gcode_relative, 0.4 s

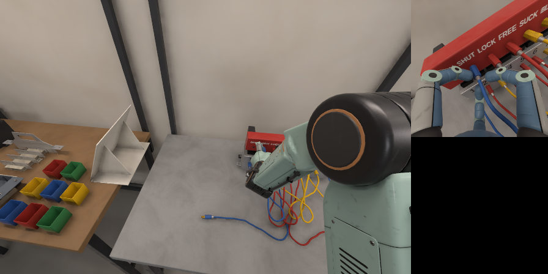R 592 38 1027, 89 -24 -39, -45 -49 -74, 24, tips 0 -22 133, 17 10 132, -17 10 132. Base. Camera 53 222 1565, 75 11 -66, 14 -99 0

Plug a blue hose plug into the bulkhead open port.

G91 G1 X0.0 Y0.0 Z0.0 A0.0 B0.0 C0.0 S29.7
M100 (thumb) 0.0 1.0 -1.2
M100 (index) -1.9 -0.8 0.8
M100 (middle) 2.3 -0.8 -0.1
